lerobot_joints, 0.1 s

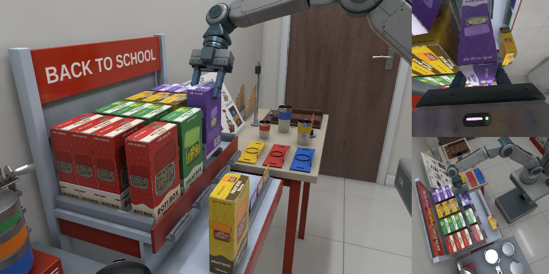R joints 18 43 11 63 28 78 -100, 692 -7 290, 7 57 -82, -99 12 0, 54. Torso joints 542. Base. Camera 451 785 478, 27 -90 -35, -96 -28 -2
{"j1.pos": 18.2, "j2.pos": 42.6, "j3.pos": 11.3, "j4.pos": 63.0, "j5.pos": 28.0, "j6.pos": 78.4, "j7.pos": -99.7, "grip.pos": 49, "t1.pos": 541.8, "forward.pos": 0.0, "left.pos": 0.0, "turn_left.pos": 0.0}

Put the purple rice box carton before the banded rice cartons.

{"j1.pos": 19.8, "j2.pos": 37.4, "j3.pos": 12.1, "j4.pos": 70.6, "j5.pos": 29.0, "j6.pos": 76.9, "j7.pos": -101.1, "grip.pos": 46, "t1.pos": 541.8, "forward.pos": -0.2, "left.pos": 0.0, "turn_left.pos": 0.0}
